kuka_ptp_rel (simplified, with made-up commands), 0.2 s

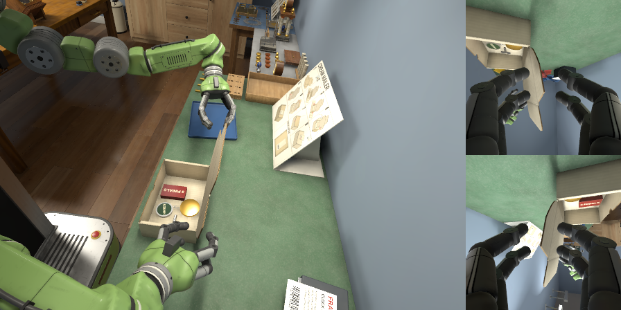R joints 19 38 34 30 95 -122 -131, 693 -195 1003, 24 76 -61, -96 28 -4, 38, tips 19 -27 147, 18 27 147, -18 27 147, -18 -27 147. L joints 19 41 30 31 97 -123 -131, 695 202 1003, 24 -76 -60, 96 27 3, 38, tips 18 27 147, 18 -27 147, -18 -27 147, -18 27 147. Torso joints 688. Base. Camera 734 -432 1495, 3 71 -70, 99 8 12

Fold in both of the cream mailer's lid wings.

R: PTP_REL {A1 -0.90, A2 -0.95, A3 -0.31, A4 0.87, A5 -0.98, A6 1.44, A7 -0.62}
L: PTP_REL {A1 -1.21, A2 -2.51, A3 1.43, A4 2.00, A5 -1.15, A6 1.12, A7 0.86}
SET_base({forward -0.3, left 0.0, turn_left -0.01})
